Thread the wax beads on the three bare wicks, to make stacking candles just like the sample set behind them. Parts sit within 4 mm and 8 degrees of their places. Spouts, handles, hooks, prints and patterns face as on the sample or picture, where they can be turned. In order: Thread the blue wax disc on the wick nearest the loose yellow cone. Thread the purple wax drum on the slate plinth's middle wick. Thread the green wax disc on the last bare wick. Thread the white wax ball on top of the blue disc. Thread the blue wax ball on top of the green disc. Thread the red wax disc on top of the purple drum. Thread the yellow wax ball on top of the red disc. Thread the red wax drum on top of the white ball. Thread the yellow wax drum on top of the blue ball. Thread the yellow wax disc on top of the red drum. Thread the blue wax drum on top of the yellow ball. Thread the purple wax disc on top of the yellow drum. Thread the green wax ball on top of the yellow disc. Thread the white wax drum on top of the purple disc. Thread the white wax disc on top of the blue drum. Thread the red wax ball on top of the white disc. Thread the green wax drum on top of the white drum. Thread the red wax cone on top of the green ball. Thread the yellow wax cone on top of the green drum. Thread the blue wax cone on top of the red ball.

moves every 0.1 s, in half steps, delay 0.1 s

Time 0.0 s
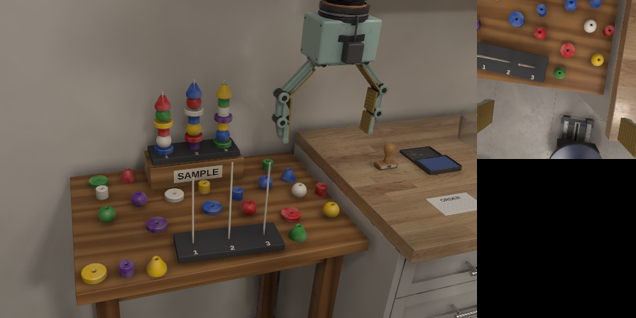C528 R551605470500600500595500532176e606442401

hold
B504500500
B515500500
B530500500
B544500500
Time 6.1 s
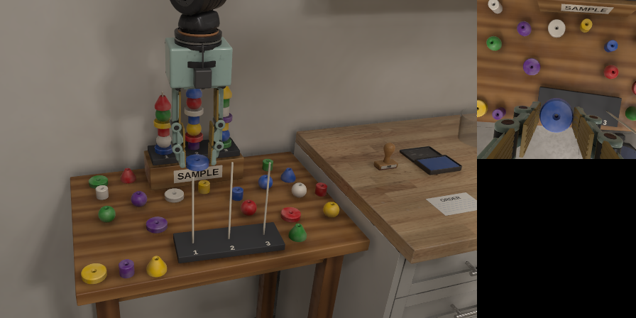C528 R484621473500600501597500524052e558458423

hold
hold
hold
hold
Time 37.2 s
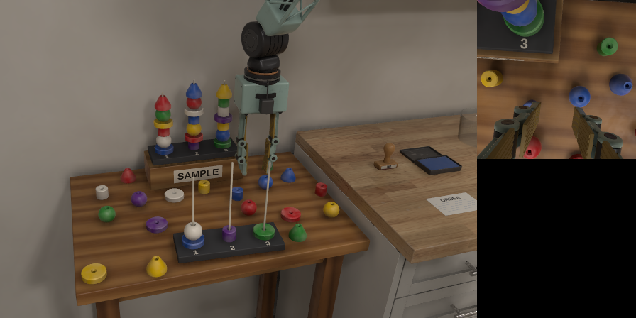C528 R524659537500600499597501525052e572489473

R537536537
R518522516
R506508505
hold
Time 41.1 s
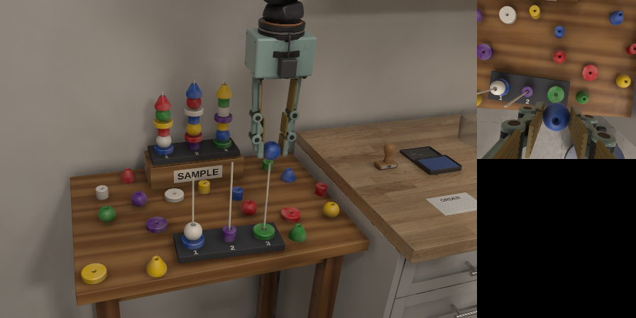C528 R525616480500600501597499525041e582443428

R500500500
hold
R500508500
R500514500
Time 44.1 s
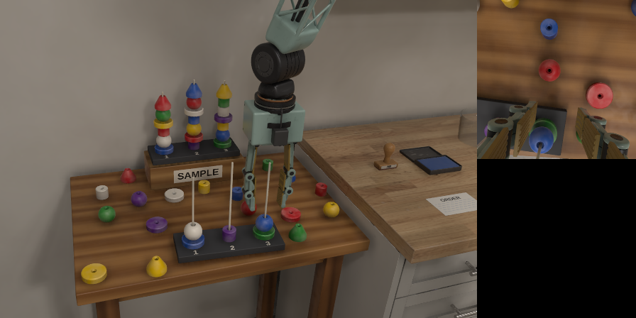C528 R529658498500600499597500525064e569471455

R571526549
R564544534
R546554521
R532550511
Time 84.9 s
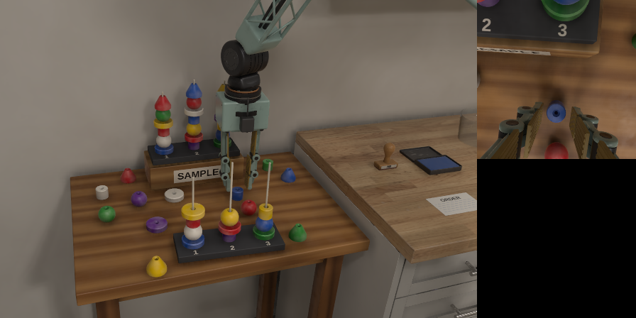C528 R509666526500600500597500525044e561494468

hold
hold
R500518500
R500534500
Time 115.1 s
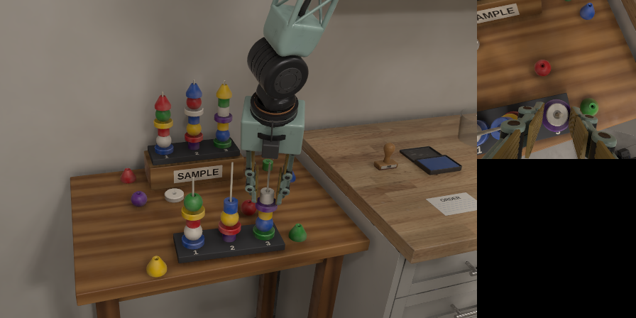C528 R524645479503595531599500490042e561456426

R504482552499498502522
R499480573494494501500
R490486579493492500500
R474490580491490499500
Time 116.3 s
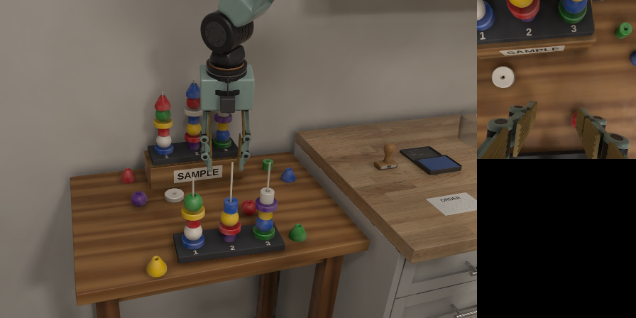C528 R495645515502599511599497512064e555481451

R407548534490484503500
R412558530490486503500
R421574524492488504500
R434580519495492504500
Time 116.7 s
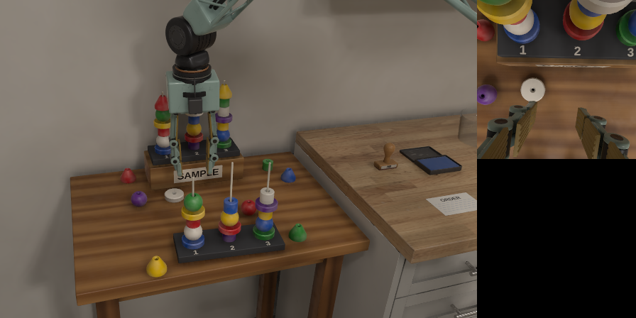C528 R476655522502600501598498522064e545505458

R452574512499496504500
R468556507
R486530502
R496510502504500505500
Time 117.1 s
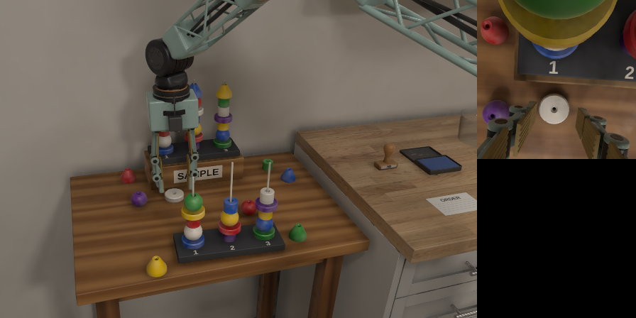C528 R466669524502600499597498525064e539519461

hold
hold
R500508500
R503514500
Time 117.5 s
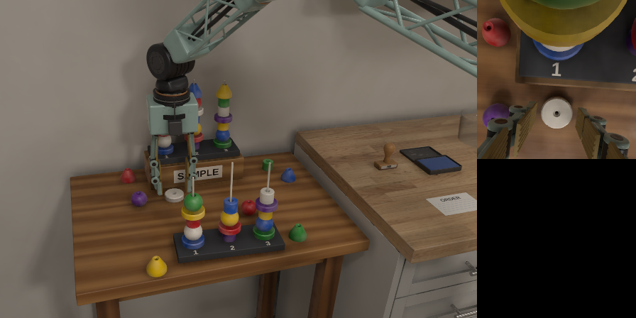C528 R466669524500600500597500525064e540518461

R503518500
R500514500500500500482
R500510500
R500506500
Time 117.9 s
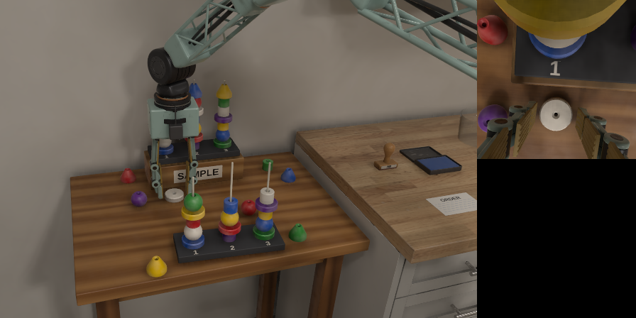C528 R466673524500600500597500525062e539520461

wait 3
R500500500500500500492
hold
hold
R502474497
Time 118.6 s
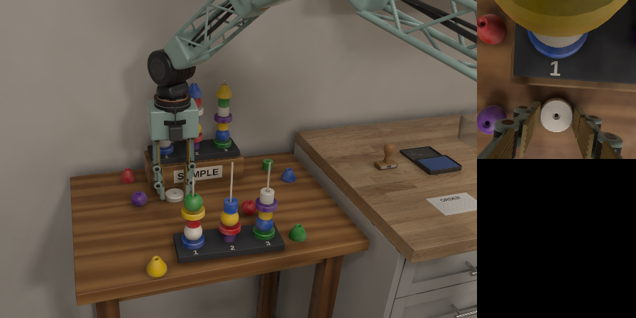C528 R467673524500600500597500525052e539520461

R506446492
R514414481
R521406471
R530404462
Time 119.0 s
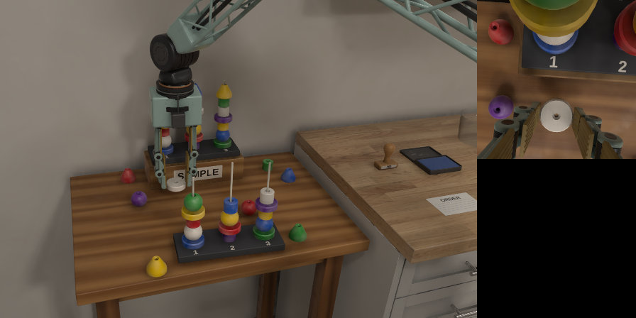C528 R469658520499600501597501525052e543505457

R533406457
R537410453
R540412448
R543416444
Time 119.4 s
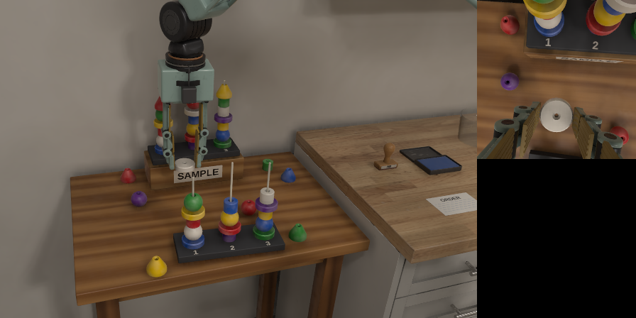C528 R477639511498600502597501525052e551484449

R543420440
R545424438
R547430435
R552436431
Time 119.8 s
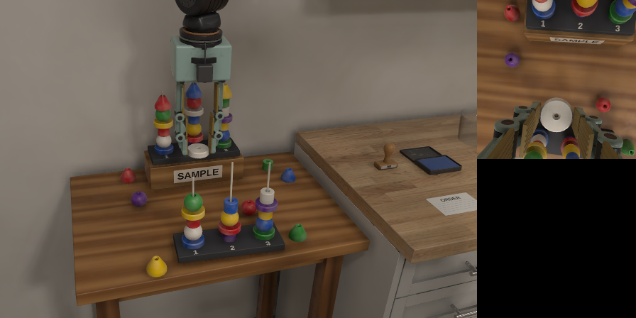C528 R486623498498600502597501525052e560465438

R556444427
R559460422
R560476420
R552492431
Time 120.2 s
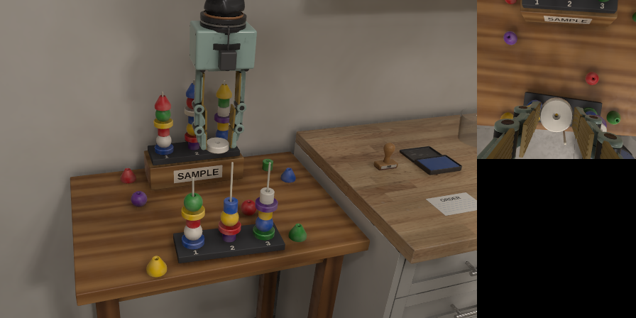C528 R499614482498600502597501525052e570450427

R537502448
R520504472
R507504490
hold
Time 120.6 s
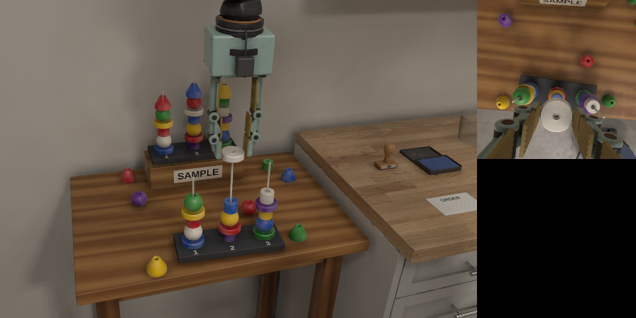C528 R504614475500600501597500525052e572447424

hold
hold
hold
R500508500
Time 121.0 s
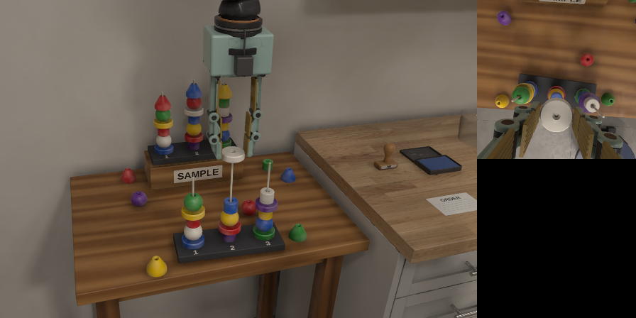C528 R504614475500600500597500525052e572448424

R500514500
R500522500
R500526500
R500540500
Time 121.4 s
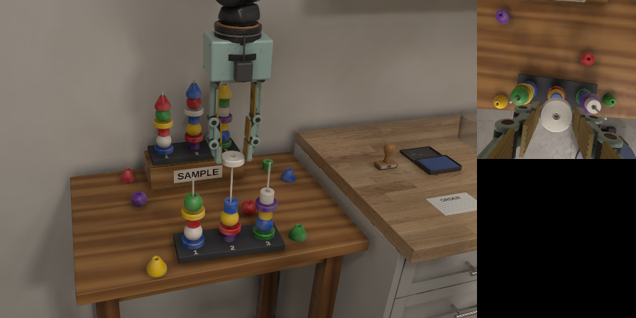C528 R504618475500600500597500525052e570450426

R500554500
R500568500
R500574500
R500570500
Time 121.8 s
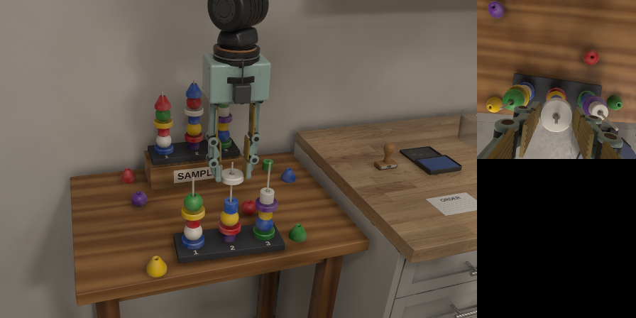C528 R504632475501600499597499525052e564457430

R500558500
R501538498
R500520500502500501510
hold
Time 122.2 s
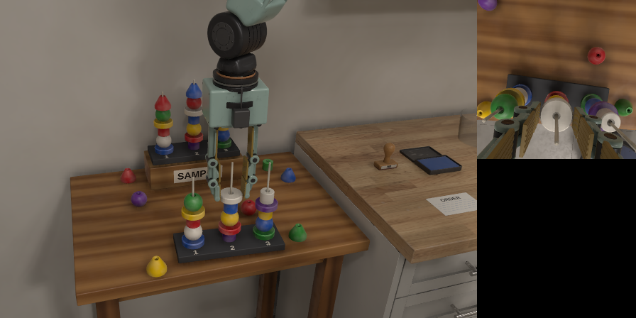C528 R504641475500600500597500525052e560462433

R500502500
hold
hold
hold
R494504525
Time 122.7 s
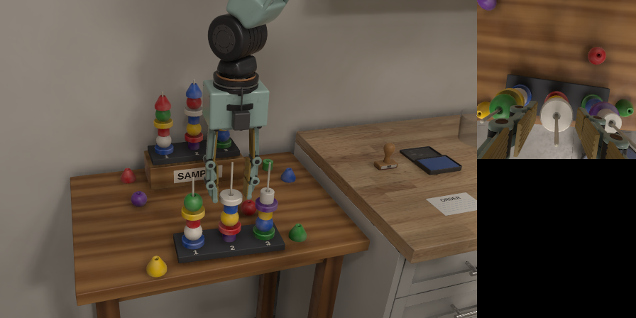C528 R504641475500600500597500525062e560462433

R489510553500500500491
R490522582
R500532592
R520544588
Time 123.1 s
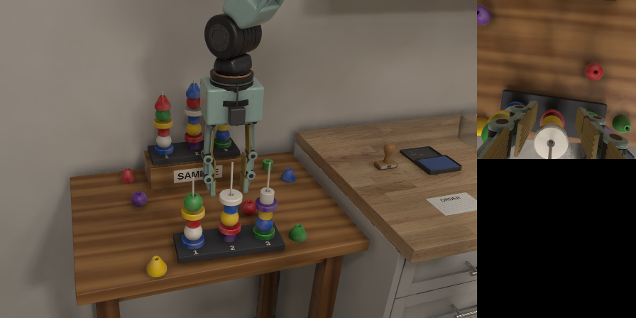C528 R503645490501600499597499525053e559470442

R539554580
R552562567
R555566560
R546560543
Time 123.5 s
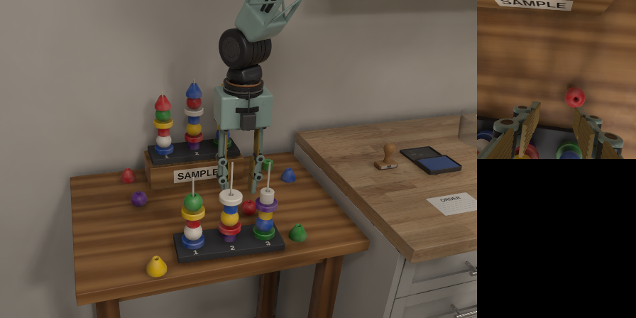C528 R512658505500600499597500525053e562479456

R534546527
R518526513
R506510505
hold
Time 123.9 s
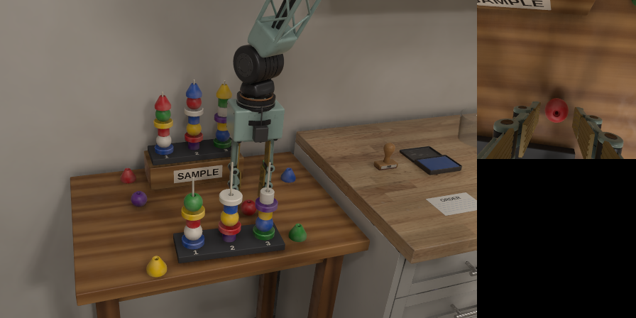C528 R516664509500600499597500525053e563483460

hold
R500526500
R498548499
R498546499
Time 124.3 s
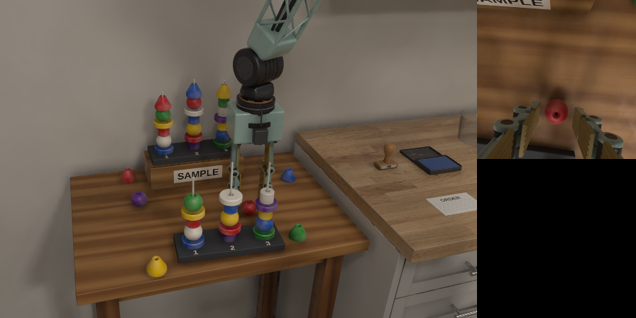C528 R516669509500600500597500525053e561486461

R500522500500500500482
R500506500
R500506500
hold
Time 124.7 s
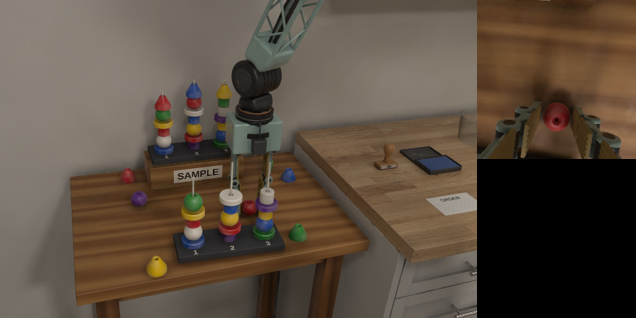C528 R516673509500600500597500525042e560489462

hold
hold
R499500502500500500493
R500500500500500500504
R500500500
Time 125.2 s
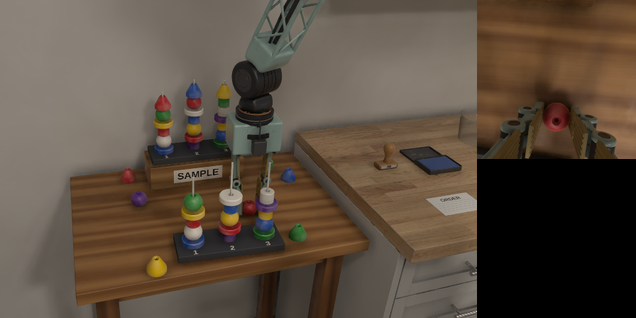C528 R516673509500600500597500525041e560489462

hold
hold
R500474500
R500446497
R499418492
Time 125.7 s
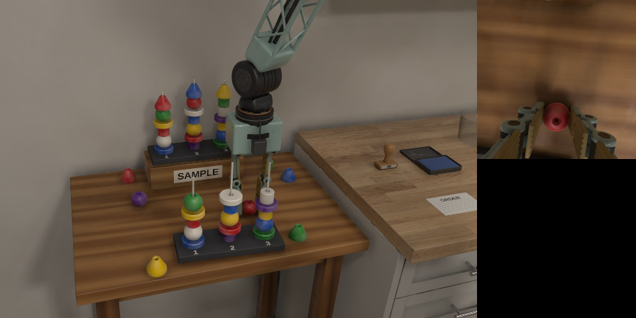C528 R516669509500600500597500525041e562485461

R495408486
R493400483
R491398479
R490402473
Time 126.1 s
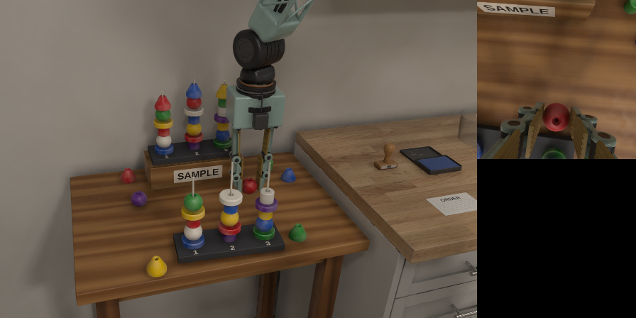C528 R515649506500600501597500525041e567470452

R489404467
R487406461
R481410454
R480416446
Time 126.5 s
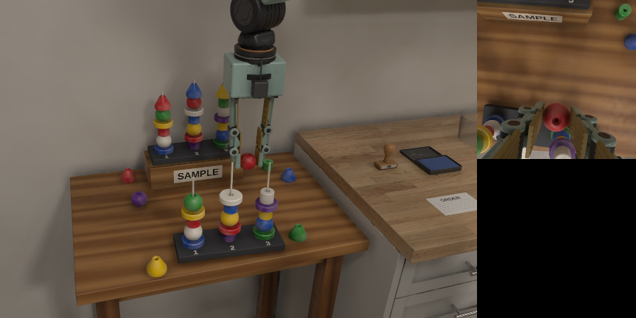C528 R512629498500600501597500525041e572457440

R477426436
R473442428
R471462425
R475484432
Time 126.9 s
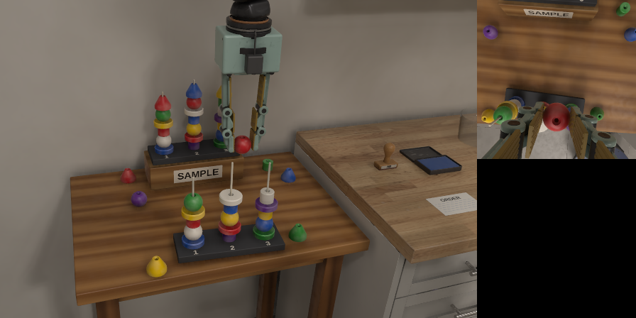C528 R508615485500600501597500525041e573448428

R480498446
R488504472
R495502489
R500500500
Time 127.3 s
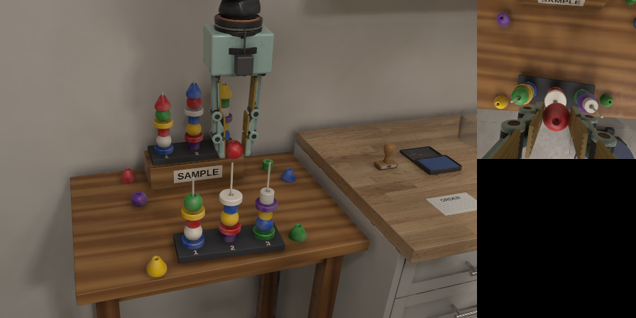C528 R504614475501600501597499525041e572447424

hold
R500502500
R500508500
R500514500
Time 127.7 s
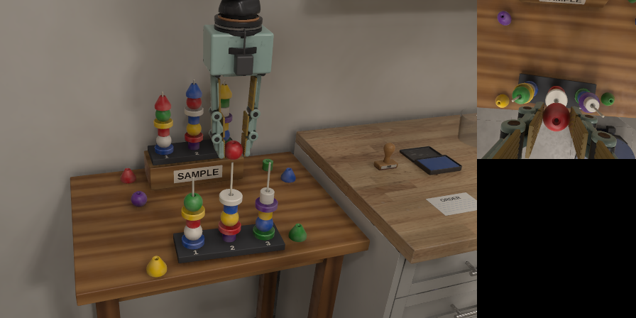C528 R504614475500600500597500525041e571448424

R500520500
R500526500
R500536500
R500548500
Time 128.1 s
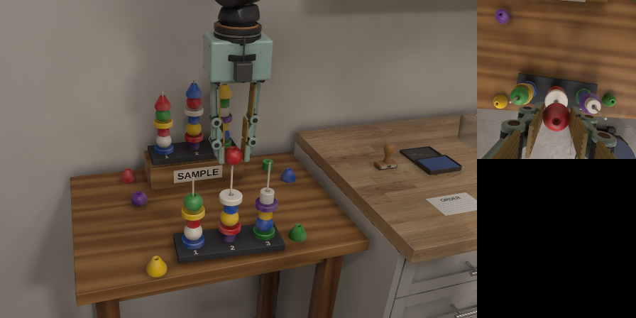C528 R504619475501600500597500525041e569450426

R500554500
R500554500
R500552500
R500550500
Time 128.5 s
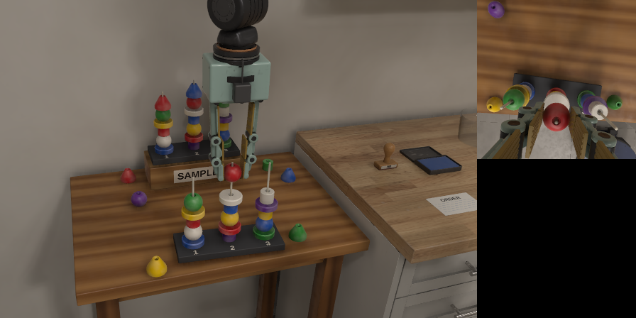C528 R504630475501600500597499525041e564457430

R499536502
R500520500502500501511
R500508500
hold
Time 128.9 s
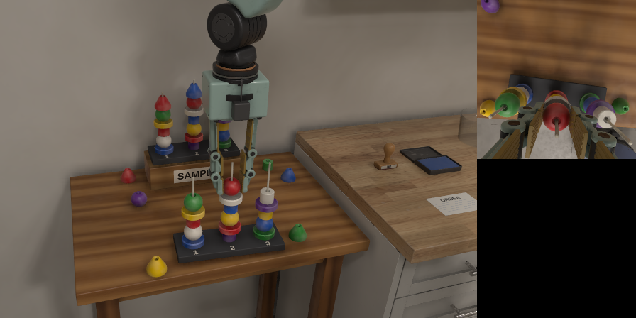C528 R504637475500600500597500525051e562459432

hold
hold
hold
hold
R497494528
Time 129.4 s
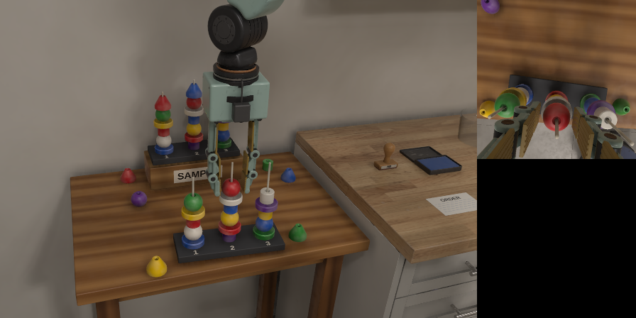C528 R504637475500600500597500525052e562459432

R492488559500500500492
R493488589
R498490602500502500500
R511496611502506501500
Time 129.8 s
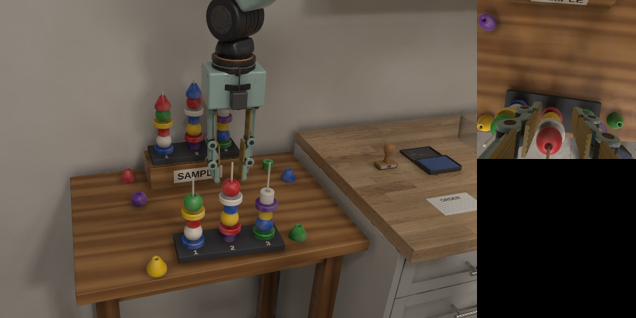C528 R503635491501600500597500524044e563463440

R521502611504510501500
R529508607506512502500
R534514606509512501500
R541518606509510501500
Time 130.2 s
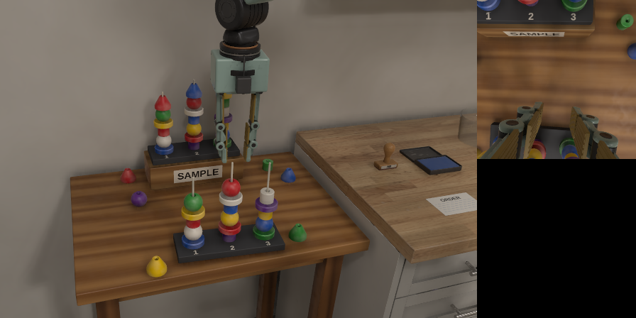C528 R508636514500600501599500517044e567470452

R545522602509510501500
R546526600509512501500
R547528598509512501500
R549536597509510501500
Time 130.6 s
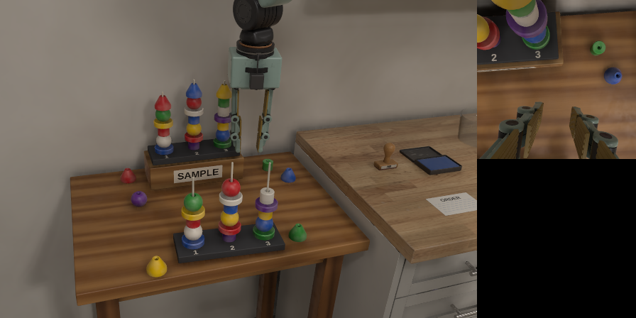C528 R517641536500600504600500509044e573477464

R548540594510510500500
R545548592510512500500
R543556588507512500500
R539568583507508500500
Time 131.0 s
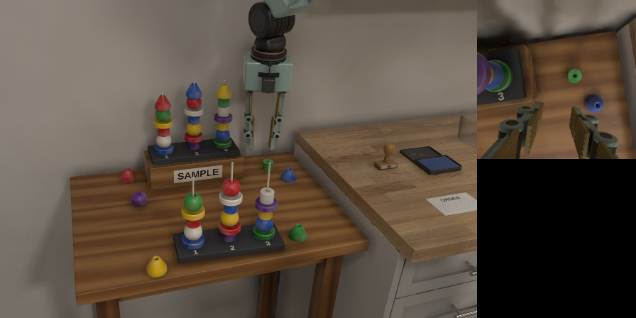C528 R527650555500600507600500501044e577488476

R531574574507504500500
R520570554
R513558537
R507532517
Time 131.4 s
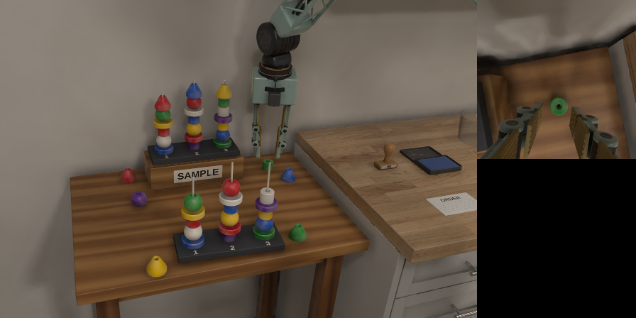C528 R532664567500600509600500499044e578502485

hold
hold
hold
hold
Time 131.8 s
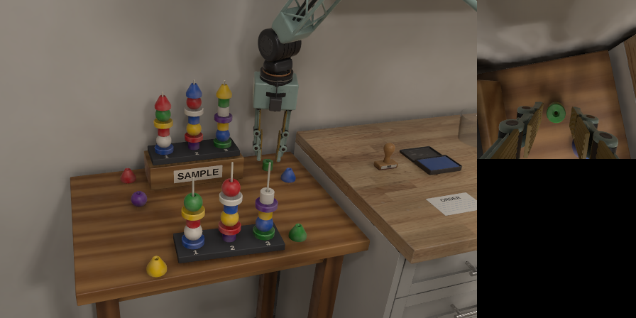C528 R532666568500599510600500499044e578502485

hold
R498520499
R498540499
R500540500
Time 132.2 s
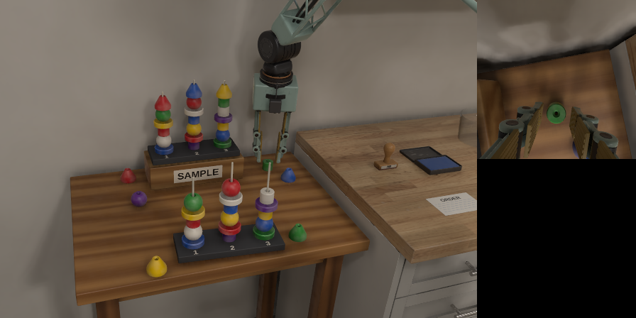C528 R532670568500599510600500499044e577505486

R500522500500500500481
R500508500
hold
hold
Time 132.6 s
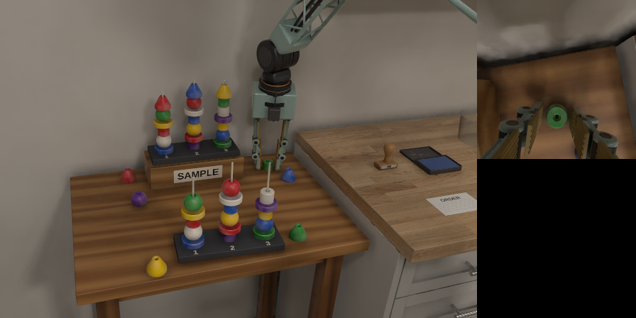C528 R532673568500599510600500499033e577507487

hold
hold
R500500500500500500492
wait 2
R500472490
R498442479
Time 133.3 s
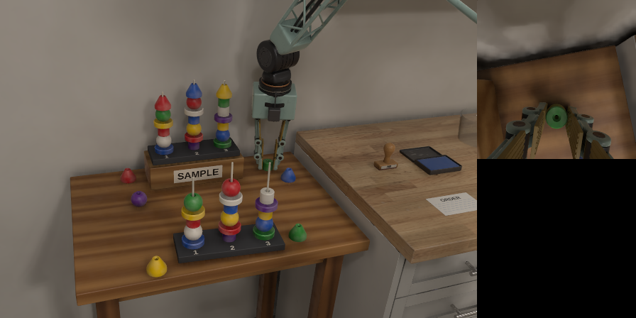C528 R532673568500599510600500499032e577505486

R495412459
R494410444498498499500
R493410431497494498500
R492410425497492498500
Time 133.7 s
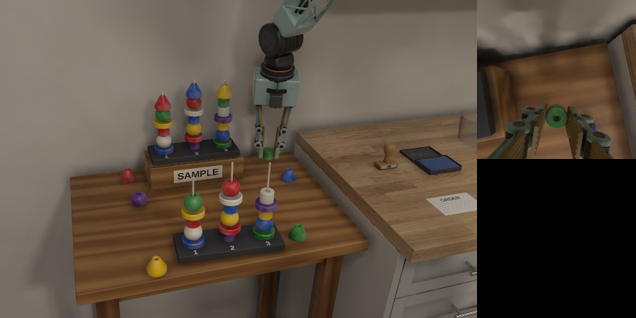C528 R531655558499599512600501500032e579487476

R492418423497490498500
R491422417495488496500
R492426413494488498500
R491430407494490498500
